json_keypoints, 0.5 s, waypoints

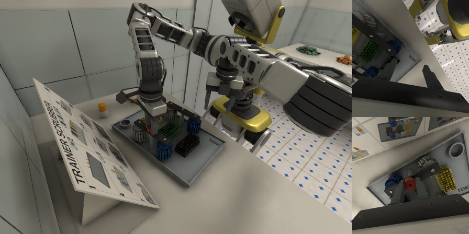R 437 -31 111, 0 0 -100, -7 -100 0, 27. L 210 50 161, 0 0 -100, -68 73 0, 68. Base. Camera 664 355 511, -51 -60 -61, -79 61 7
{"right": {"points": [437.0, -31.5, 231.5, 438.7, -7.7, 111.5, 435.6, -54.6, 111.4]}, "left": {"points": [210.4, 50.4, 281.5, 180.4, 82.1, 161.3, 240.4, 17.6, 161.6]}, "base": [0.0, 0.0, 0.000]}

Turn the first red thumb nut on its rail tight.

{"right": {"points": [437.0, -31.3, 231.5, 442.0, -22.3, 111.5, 432.8, -40.0, 111.4]}, "left": {"points": [210.3, 50.4, 281.5, 180.3, 82.2, 161.4, 240.3, 17.7, 161.6]}, "base": [-0.2, 0.0, 0.000]}
